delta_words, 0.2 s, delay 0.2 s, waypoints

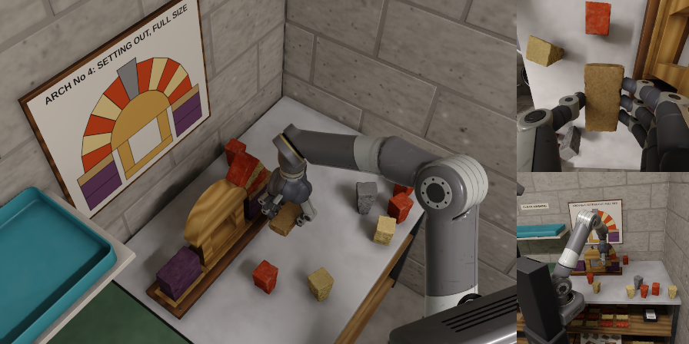R 77 1175 823, 0 100 0, -81 0 59, 50, tips 0 -38 175, 30 36 178, 0 36 178, -30 36 178. Base. Camera 1376, 0 77 64, 100 1 0

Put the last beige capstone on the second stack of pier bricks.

R left 74 up 8 near 66 tipaway 0 close 14t500522494i500488497m500488497r500487497 B500500501
